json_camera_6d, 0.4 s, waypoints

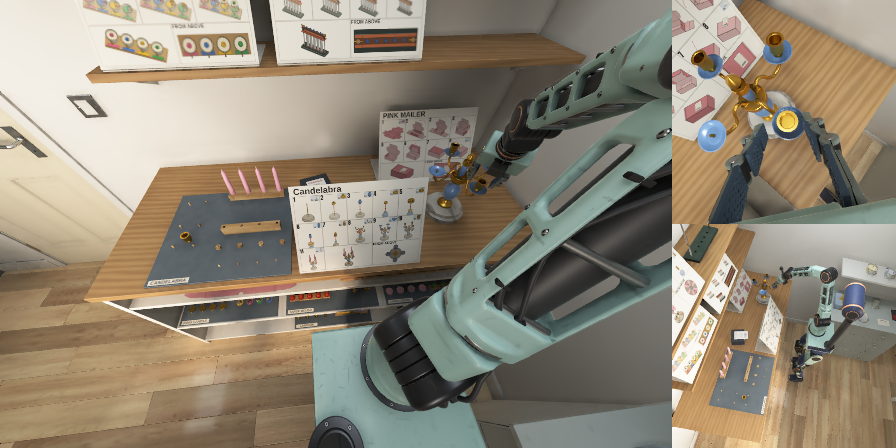R 441 -137 670, 27 19 94, 83 45 -33, 51. Base. Head -7 53. Camera 716, 0 -60 -80
{"arm": {"position": [0.441, -0.137, 0.670], "rotation": [0.489, -0.872, 0.035, 0.829, 0.452, -0.328], "gripper": 0.051}, "base": [0.000, 0.000, 0.000], "head": [-0.115, 0.922]}

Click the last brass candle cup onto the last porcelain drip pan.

{"arm": {"position": [0.304, -0.183, 0.651], "rotation": [0.374, -0.900, 0.225, 0.917, 0.323, -0.232], "gripper": 0.051}, "base": [0.000, 0.000, 0.000], "head": [-0.115, 0.922]}
